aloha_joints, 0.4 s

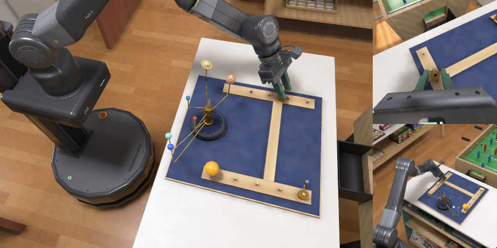R joints -20 64 62 -43 34 -107, 812 134 63, 54 -21 -82, -36 -93 0, 31. Torso joints 445. Camera 682 -452 758, -18 48 -86, 96 28 -4
[-0.351, 1.113, 1.074, -0.743, 0.599, -1.871, 0.28, 0.445]

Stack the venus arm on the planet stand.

[-0.346, 1.145, 1.076, -0.764, 0.569, -1.841, 0.28, 0.445]
